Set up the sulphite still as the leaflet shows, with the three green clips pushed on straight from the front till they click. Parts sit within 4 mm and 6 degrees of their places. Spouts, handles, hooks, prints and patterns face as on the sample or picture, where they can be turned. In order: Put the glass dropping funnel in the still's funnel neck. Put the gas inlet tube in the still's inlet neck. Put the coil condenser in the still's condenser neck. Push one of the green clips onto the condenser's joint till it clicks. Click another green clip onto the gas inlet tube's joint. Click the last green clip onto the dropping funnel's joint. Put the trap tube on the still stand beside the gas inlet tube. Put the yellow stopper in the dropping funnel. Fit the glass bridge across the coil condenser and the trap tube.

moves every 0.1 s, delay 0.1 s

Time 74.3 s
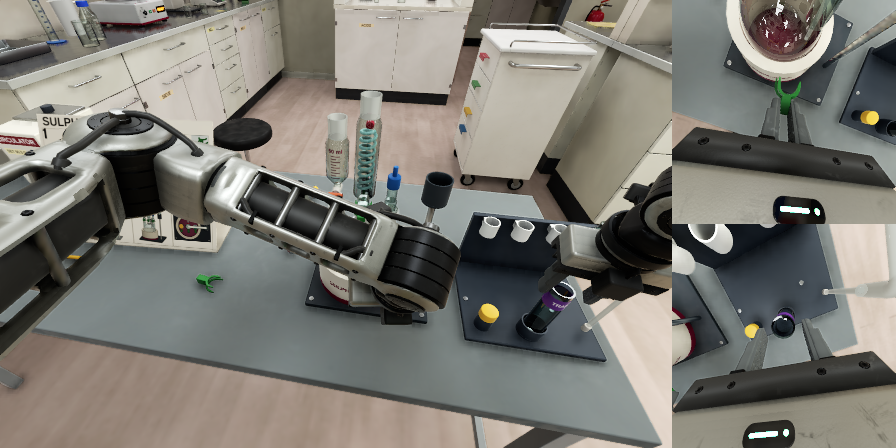C542 R587594316508597523594500466049e626529248 L519594321502588547600500495012e448534313 E508542

L503464522500509500500e489475500
L503473519500507500500e490482500
Re501500500 L503482518500505500500e496490499
L503489518500503500500
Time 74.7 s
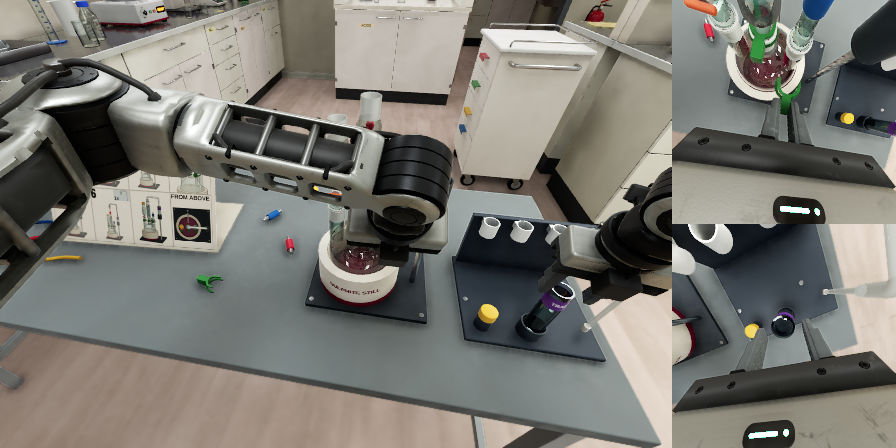C542 R587595316508597523594500466049e626529248 L520582330507588546599500484012e445527313 E508542

L503495516
R500499500 L502498514
L501500508501500500500
hold
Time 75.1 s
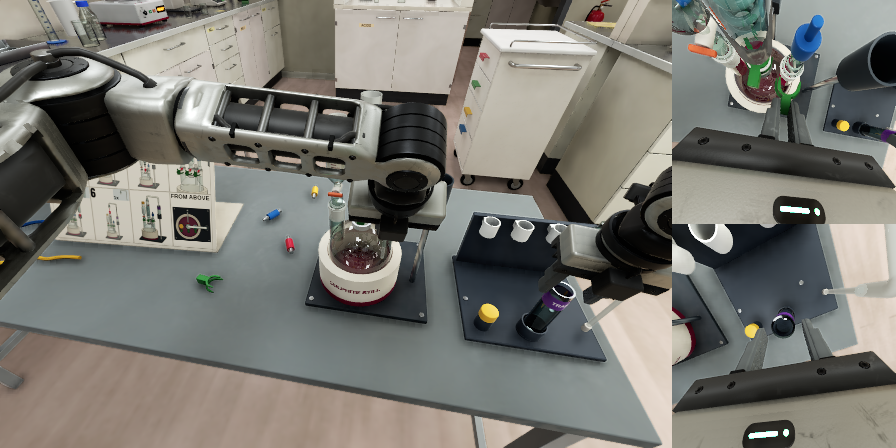C542 R587594316508597523594500466049e626529248 L521580335508588546599500483012e445526313 E508542

hold
L500500500
L501501503
L501501505
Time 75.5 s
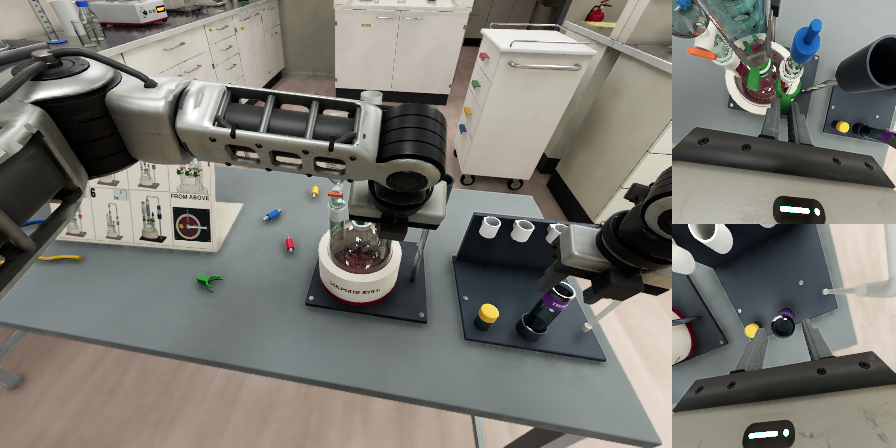C542 R587594316508597523594500466049e626529248 L521580336508588547599500483012e445526313 E508542

L501501505
L501500505
L501500505
L501501505
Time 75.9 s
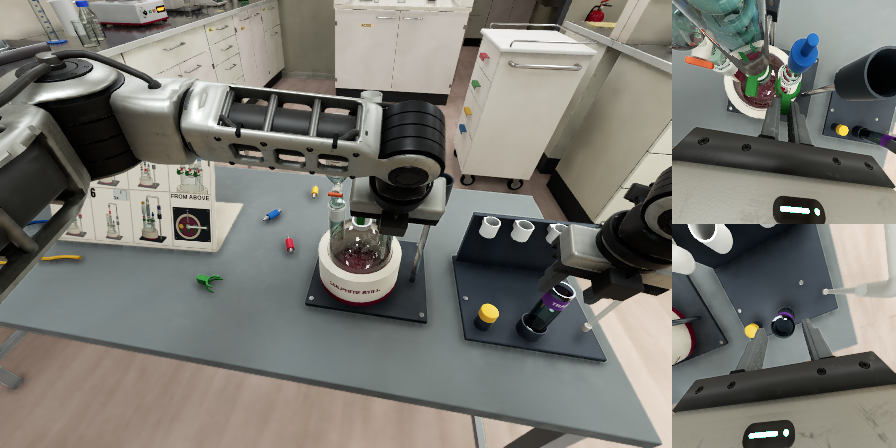C542 R587594316508597523594500466049e626529248 L521580338508588547599500483012e445526313 E508542

L501502504
L500501504
L500500505
L501499506
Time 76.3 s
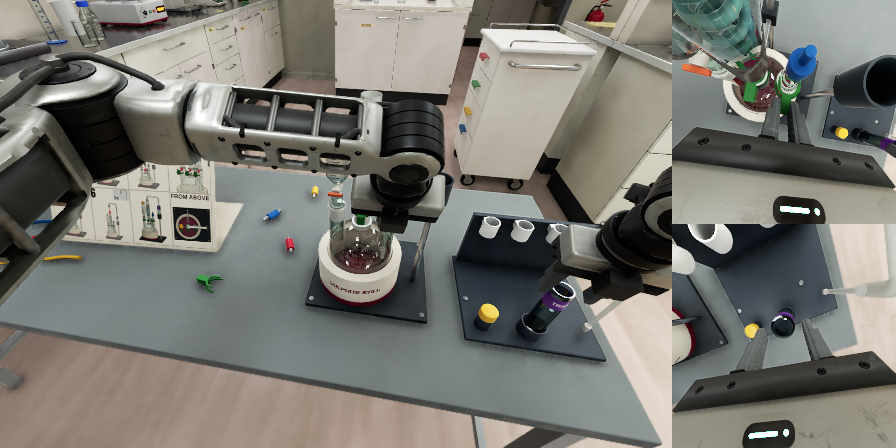C542 R587594316508597523594500466049e626529248 L522581340508588547599500483012e445527313 E508542

L501499505
hold
hold
L501500506
L502500511
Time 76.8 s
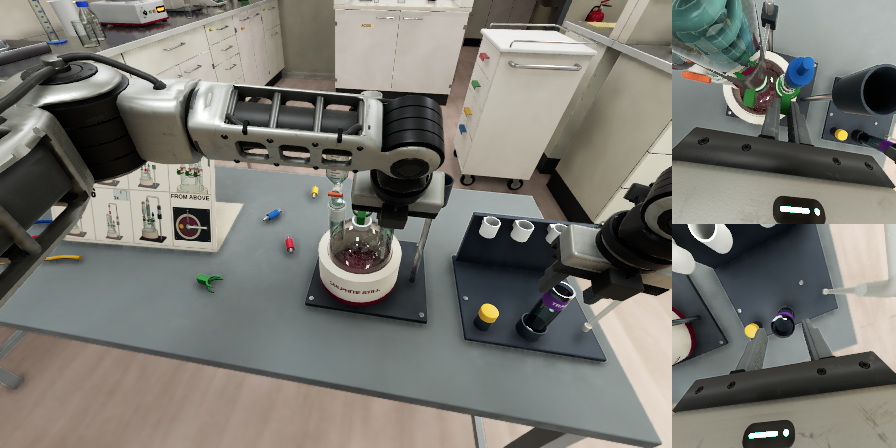C542 R587594316508597523594500466049e626529248 L522580341508588546599500483012e446527313 E508542

L503500516
L503500520
L503501520
L503501520
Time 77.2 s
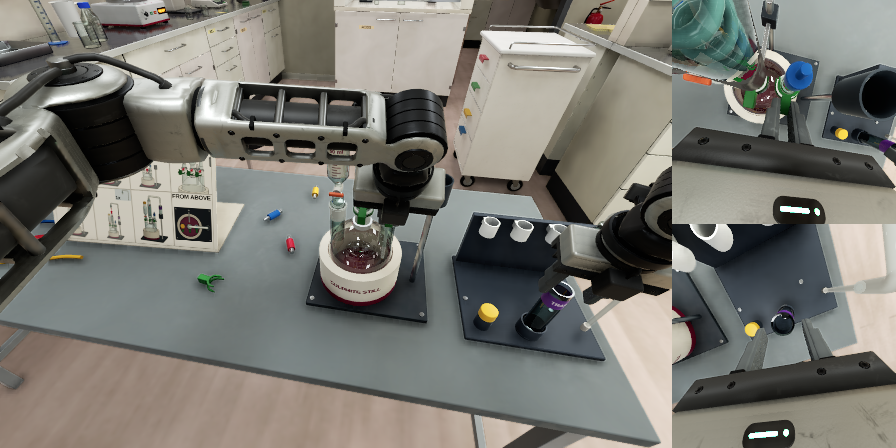C542 R587594317508597524594500466049e627529249 L522580343507590544599501483012e447527315 E508542

hold
hold
L502501514
L502501508
L501501504
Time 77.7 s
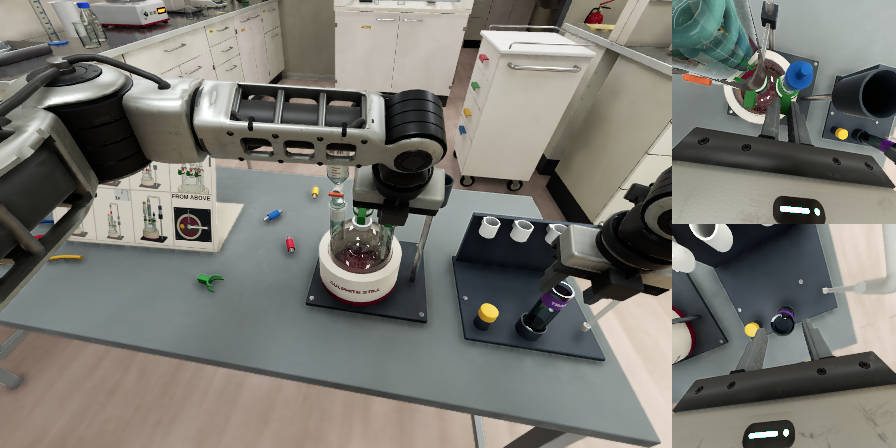C542 R587594316508597523594500466049e626529248 L522580342507589545599501483012e446527314 E508542

L500501501502500499512e499498500
L500501500e499498500
Le500499500
hold
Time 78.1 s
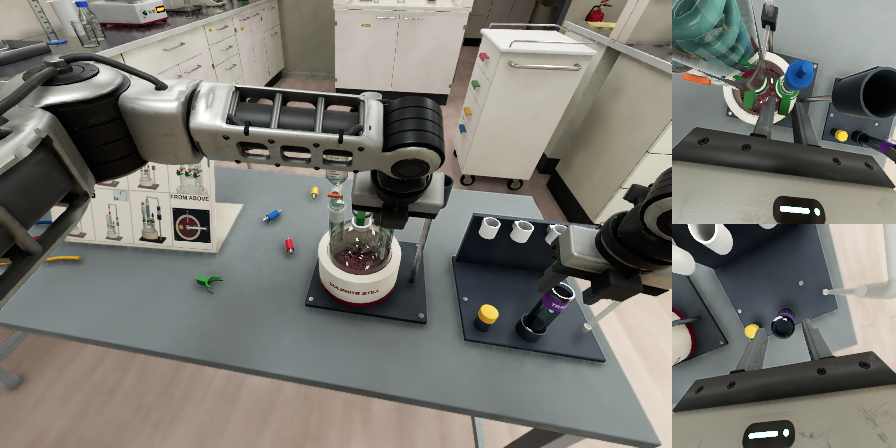C542 R587595316508597523594500466049e626529248 L522581341507588546599501483024e446527313 E508542

hold
hold
L499500494
L497500487
L495500483500501500500
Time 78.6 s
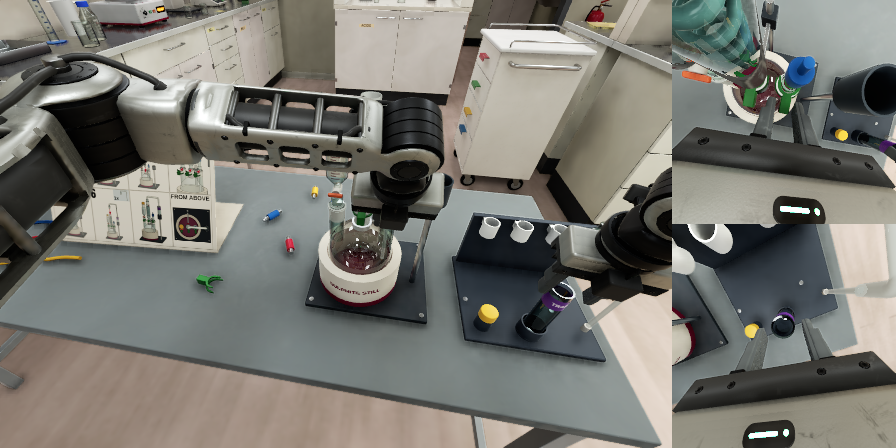C542 R587595316508597523594500466049e626529248 L521581339508588546599500483024e445527313 E508542

L491502483500504500516
L483504487500508500500
L475507492500512500500
L469509495500516500500e456502493
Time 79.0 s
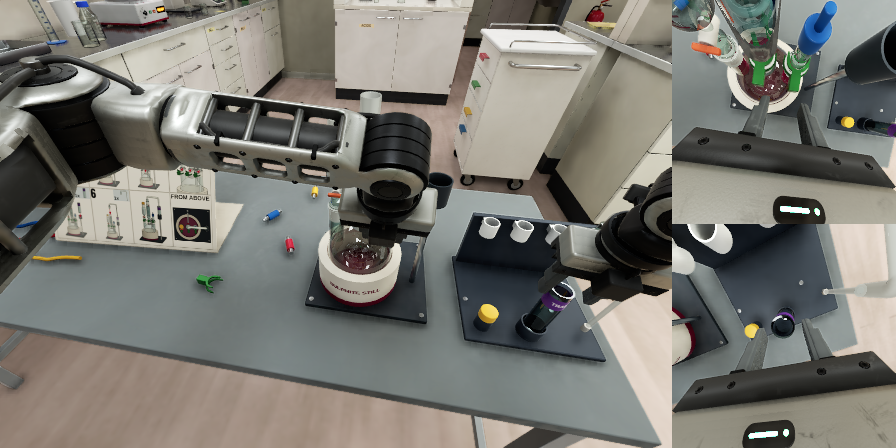C542 R587595316508597523594500466049e626529248 L516582333512588546597500474040e435528313 E508542

L467510497500518500500e450501489
L466509499500519500500
L466510499499519500500
L466510498499518500500
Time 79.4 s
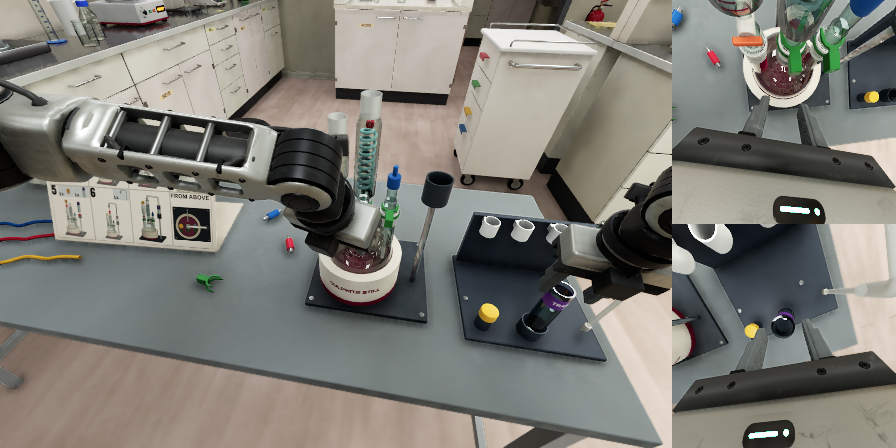C542 R587594316508597523594500466049e626529248 L501586332524588541586500449040e414529306 E508542

L466510498500518500500
L466510499500519501500
L465510500500519501500
L465510502500519500500
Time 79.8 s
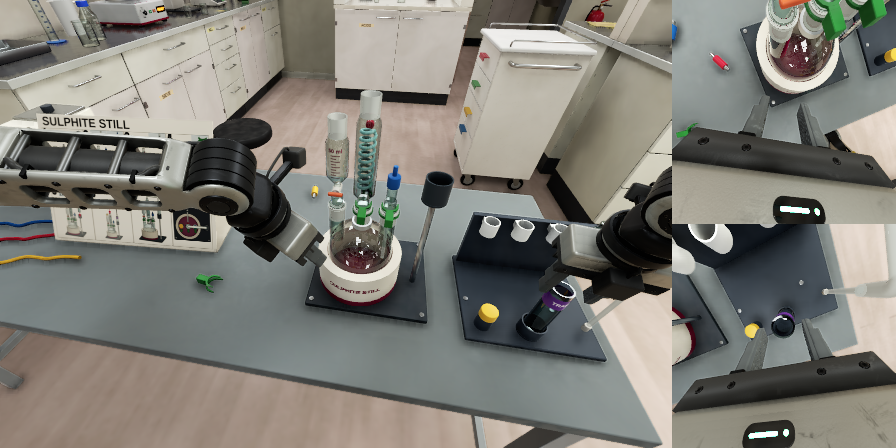C542 R587594316508597523594500466049e626529248 L486590331534588532568500427040e396531295 E508542

L465510503500519500500e473500474
L466510504500519500500e479499477
L466510507500519501500
L466510508500519501500
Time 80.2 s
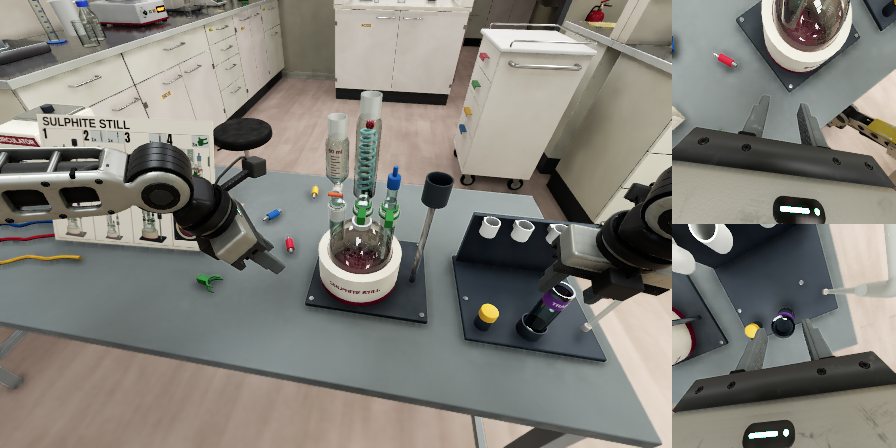C542 R587594316508597523594500466049e626529248 L471594333542588521546500411040e386532284 E508542

L467510509501519500500
L467510510501519500500
L467510511500519501500
L467510512500519501500
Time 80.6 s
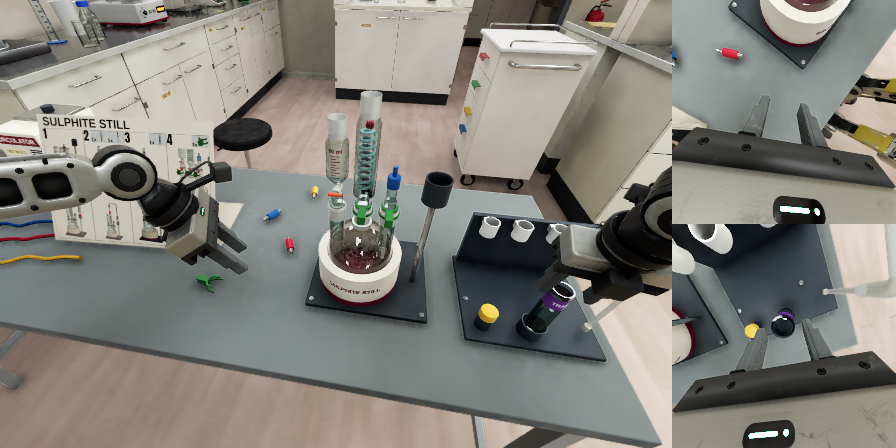C542 R587594316508597523594500466049e626529248 L456599337546588509519500402040e384534280 E508542

L468510512500520500500
L467509512500520500500
L467510511500519500500
L469511511501517500500e508503510
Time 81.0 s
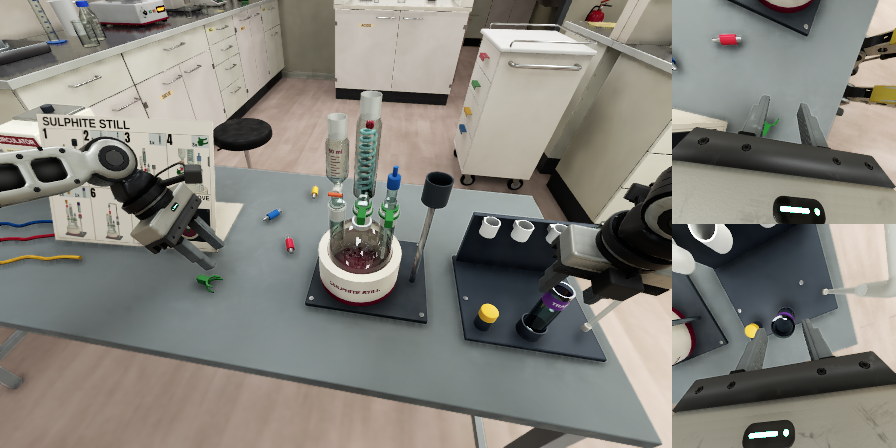C542 R587594316508597523594500466049e626529248 L441603342547588495490499400040e386537283 E508542

L472512510501515501500e509502511
L480512507500511501500
L488513505500507501500
L494514502
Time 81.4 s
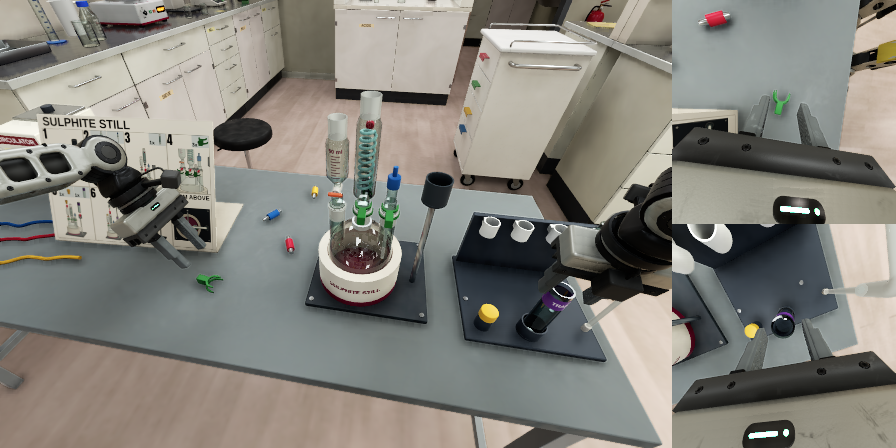C542 R587594316508597523594500466049e626529248 L431608346545588486471500404040e389538287 E508542

L498514500
L500508500
hold
hold
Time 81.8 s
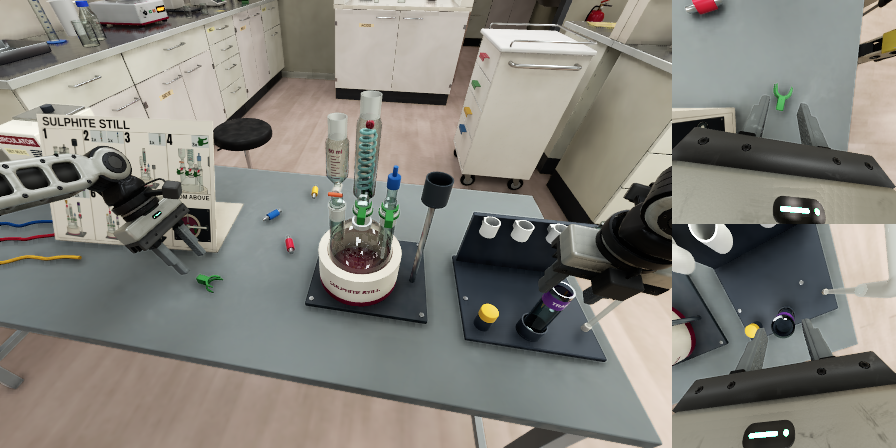C542 R587594316508597523594500466049e626529248 L430613346544588485469500405040e390540288 E508542

L500505500500500500488
L500511500
L501517500
L501520500
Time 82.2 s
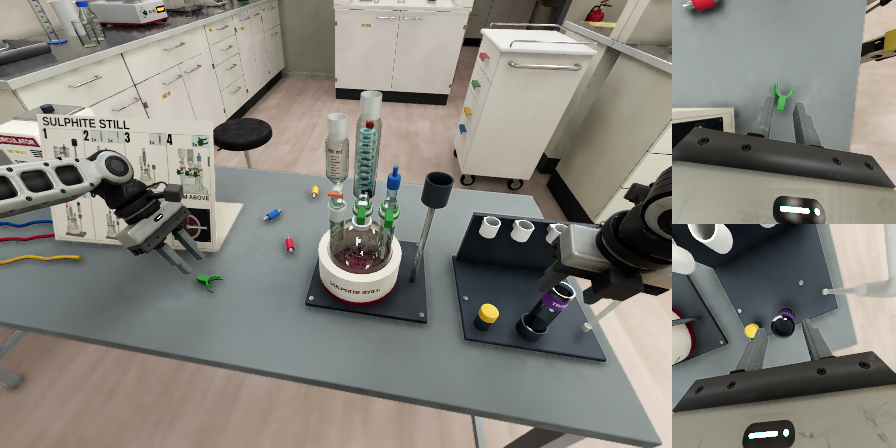C542 R587594316508597523594500466049e626529248 L430616346544588485469500405028e391542289 E508542

L500520500
L500518500
L501514500
L500511500
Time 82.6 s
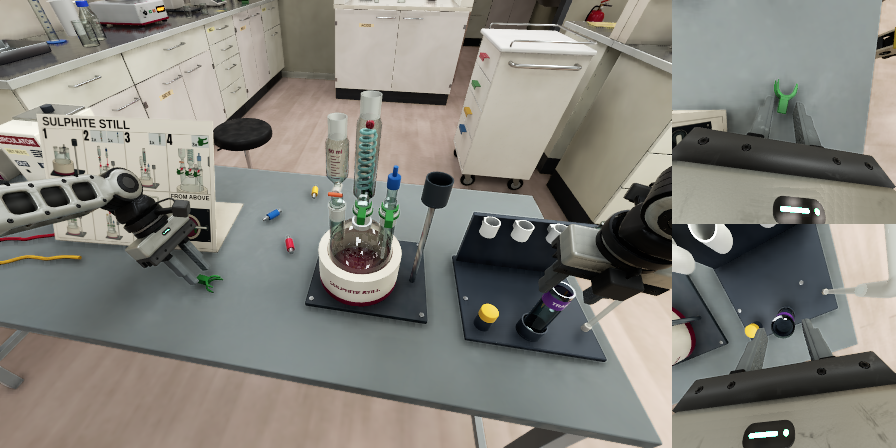C542 R587594316508597523594500466049e626529248 L431624346544588485469500405028e393546290 E508542

hold
L500502500
hold
hold
L500500500500500500472
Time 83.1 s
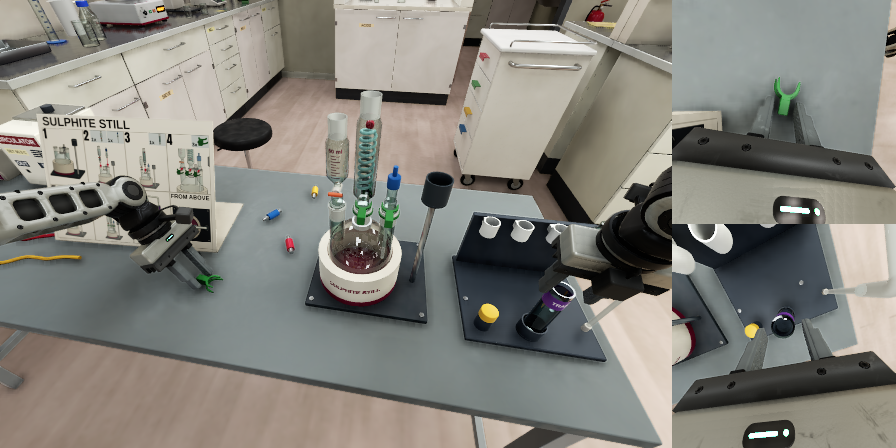C542 R587594316508597523594500466049e626529248 L431626346544588485469500405028e394547290 E508542

hold
hold
hold
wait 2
L500493500
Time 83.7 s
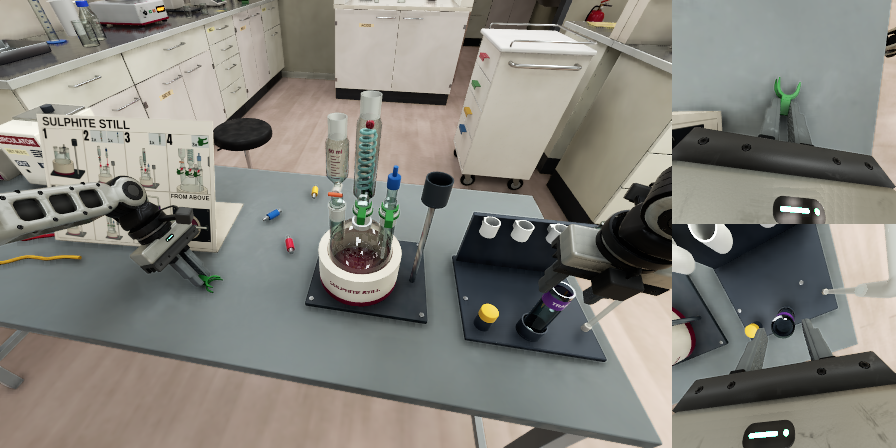C542 R587594316508597523594500466049e626529248 L431626346544588485469500405012e394547290 E508542

L500486500
L501480500500499500500e494488497
L504479499500497500500e493486496
L511479498500493500500
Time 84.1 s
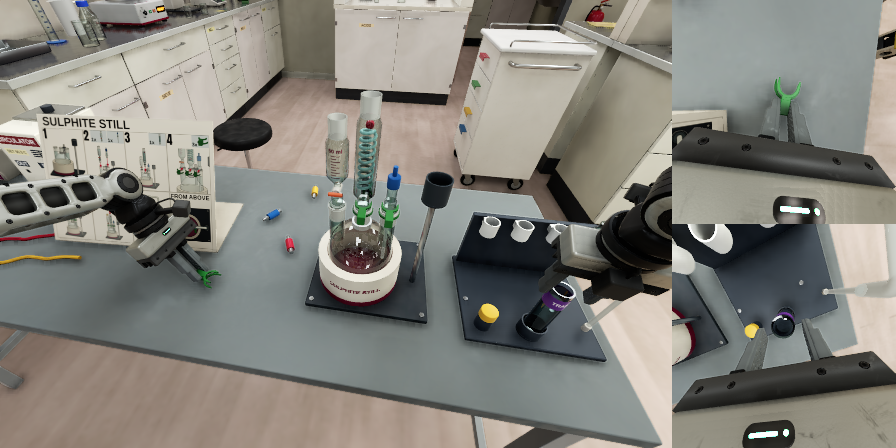C542 R587594316508597523594500466049e626529248 L431620346545588486471500404012e391542288 E508542

L517481497500488499500
L523483496500484499500
L526485495500482500500
L527486495500482500500
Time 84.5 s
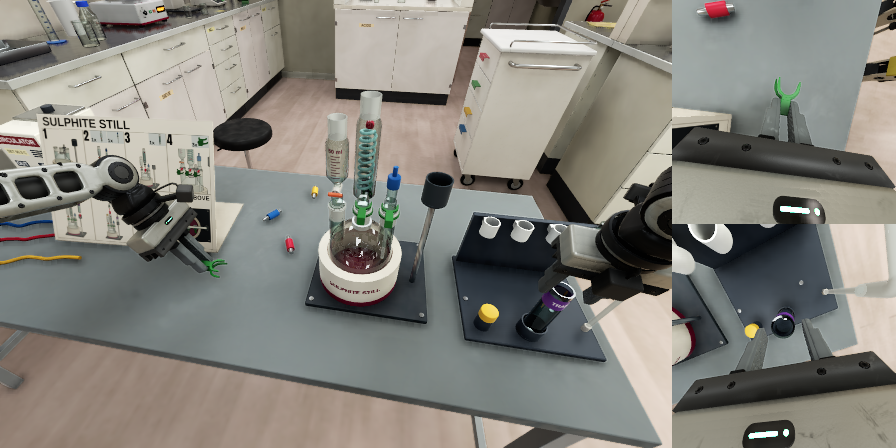C542 R587594316508597523594500466049e626529248 L439612344547588495490500401012e387538284 E508542

L526486496500482500500
L526486496500481500500
L526487495499481499500
L525486495499481499500
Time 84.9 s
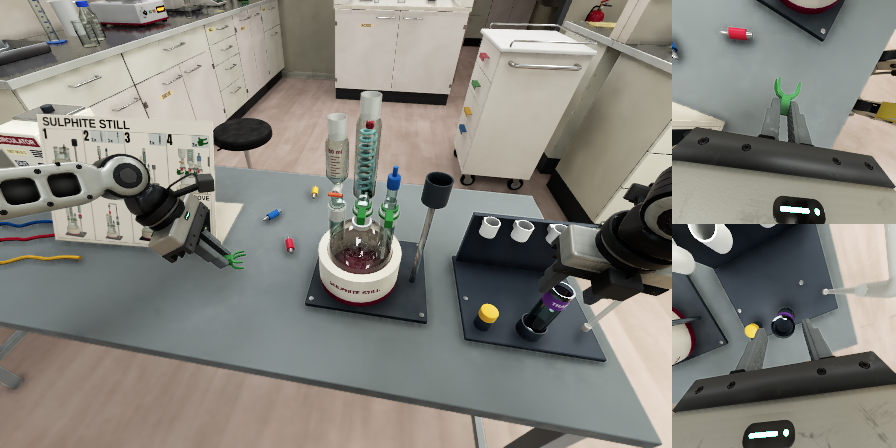C542 R587594316508597523594500466049e626529248 L451606342546588509518501402012e385536282 E508542

L525486496500481500500e502489504
L526486495500481500500e504490506
L526486495500481500500
L526486495499481500500
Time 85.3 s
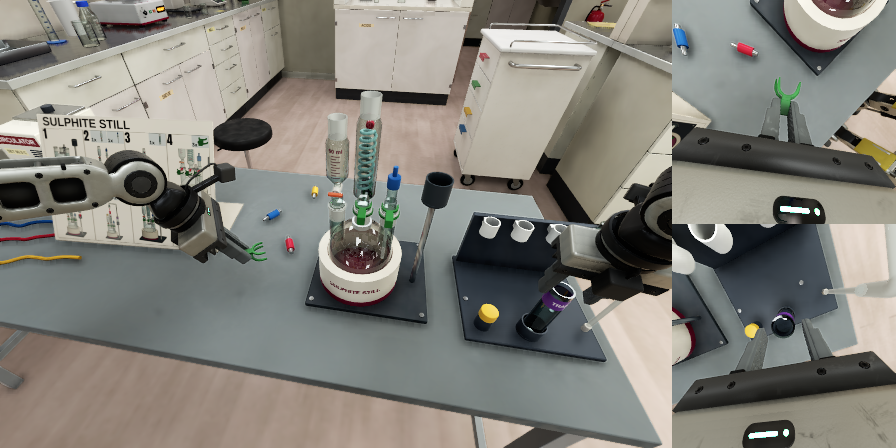C542 R587594316508597523594500466049e626529248 L462599340542588521545500411012e386532284 E508542

L526486495499481499500
L525486495500480499500
L525486495500480500500
L525486495500481500500
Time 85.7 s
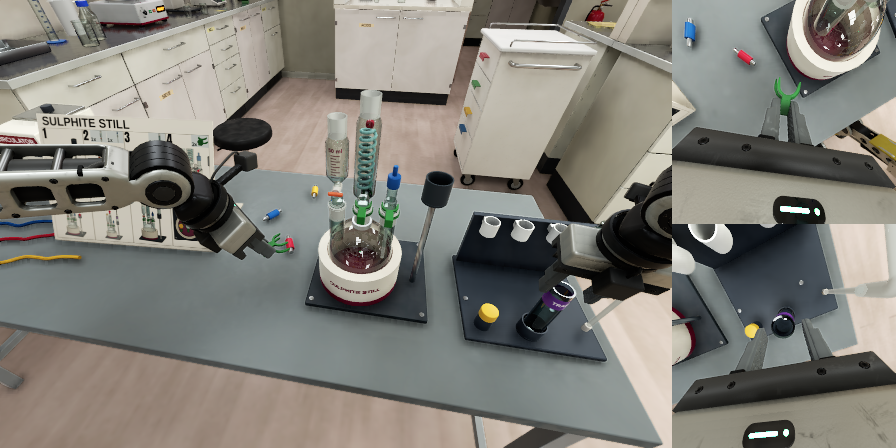C542 R587594316508597523594500466049e626529248 L473593338534588532568500427012e392530291 E508542

L525487495499481500500
L524487494499481500500
L524486494500481500500e530490522
L524486494500481499500
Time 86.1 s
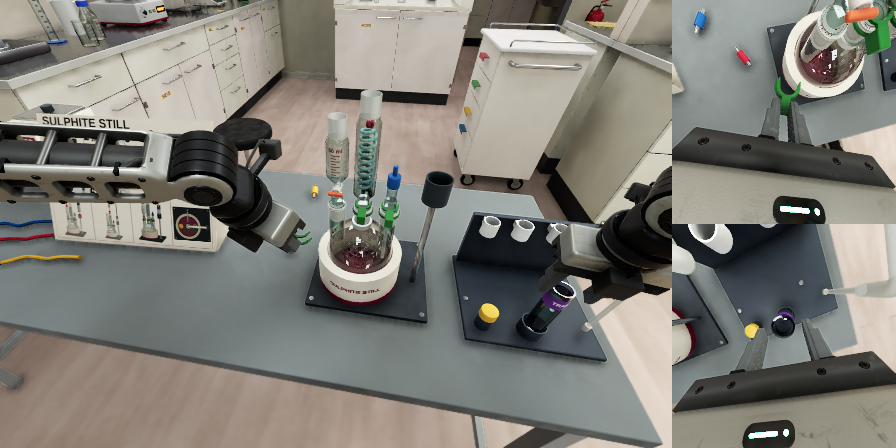C542 R587594316508597523594500466049e626529248 L484587336523589540586500449012e403527300 E508542

L524486495500481499500
L523488496500482500500
L521489499500484500500
L515492504500489500500
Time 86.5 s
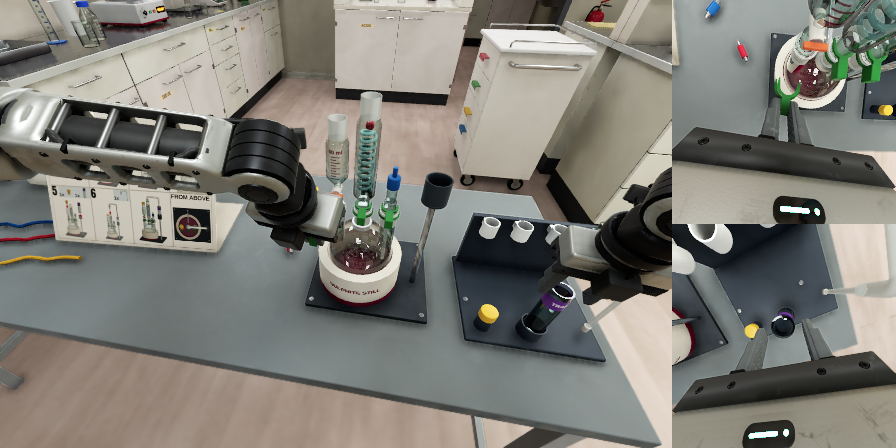C542 R587595316508597523594500466049e626529248 L494582334512588545597500474012e418524308 E508542

L509496509500494500500
L505498513
L504499513
L502500508
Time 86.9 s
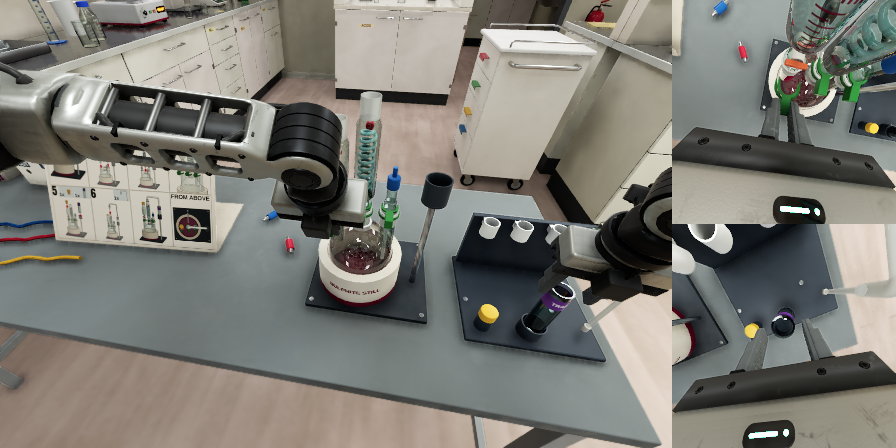C542 R587595316508597523594500466049e626529248 L498580338508588546598500483012e422524309 E508542

L500500503500500500500
hold
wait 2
L500500501
L500500503
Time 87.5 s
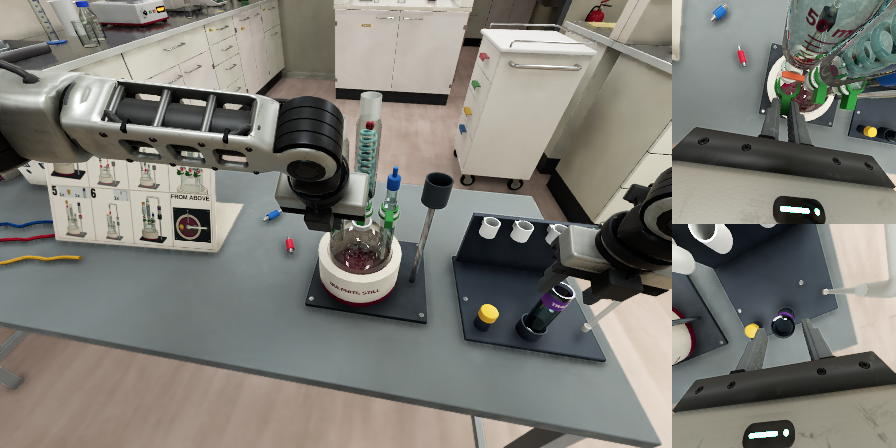C542 R587595316508597523594500466049e626529248 L499580339508588546598500483012e422524309 E508542

L501500505
L501500506
L501500506
L501501505
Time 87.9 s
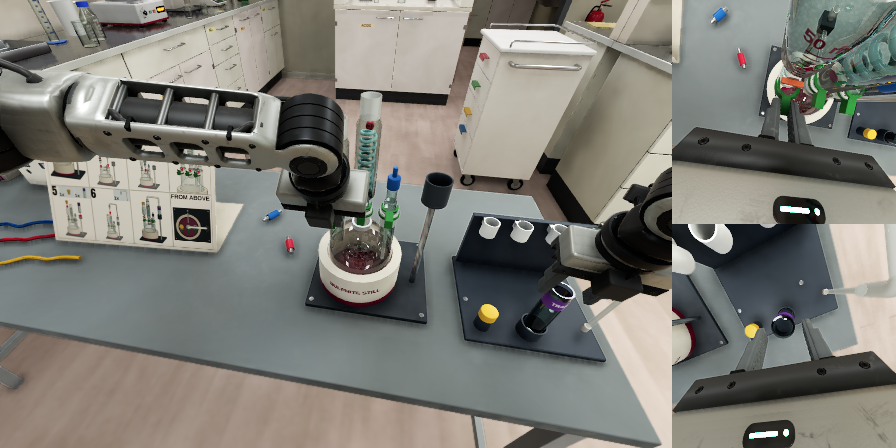C542 R587595316508597523594500466049e626529248 L499580342508588546598500483012e423524310 E508542

L501502504e501497500
L501501504
L501499504
L501500504
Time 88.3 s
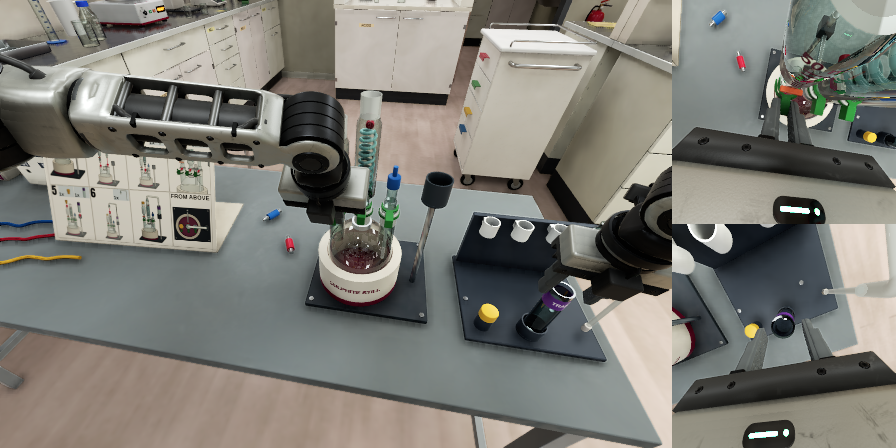C542 R587594316508597523594500466049e626529248 L499580344508588546598500483012e424523310 E508542

L501500505
hold
hold
L501500506
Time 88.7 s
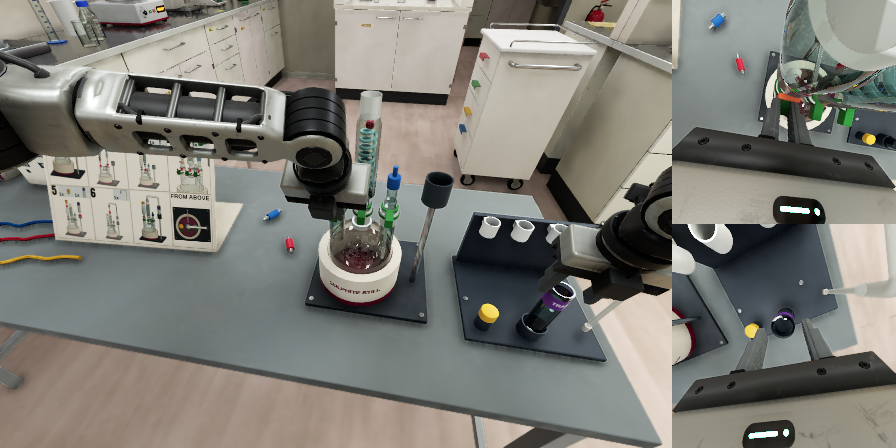C542 R587594316508597523594500466049e626529248 L499580345508589546598500482012e424523310 E508542

L502500511
L502500515
L503500519502499499500
L503500520
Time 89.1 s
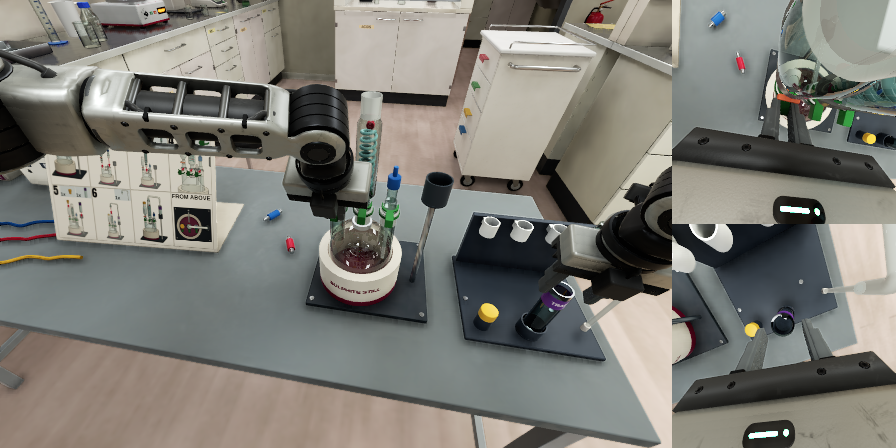C542 R587594317508597524594500466049e627529249 L500580346507590543598500482012e426524311 E508542

hold
hold
L501500513
L500500508
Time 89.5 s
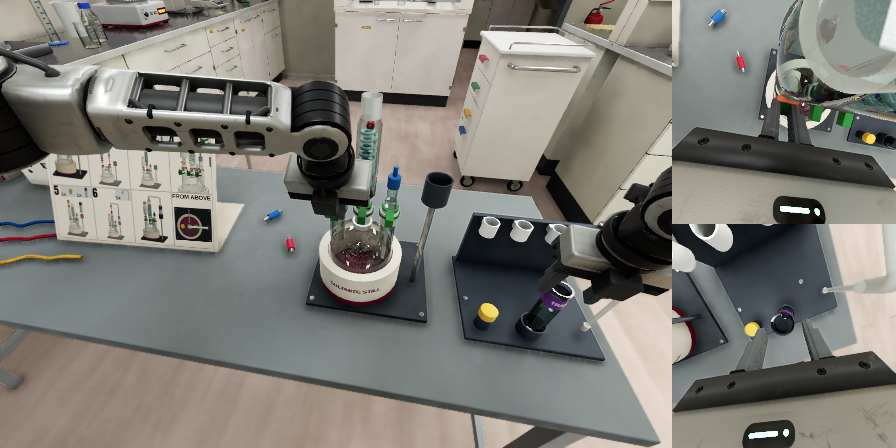C542 R587594317508597524594500466049e627529248 L500580346507590543599500483012e425524311 E508542

L500500504
L500500501503500499512
L500500500
hold
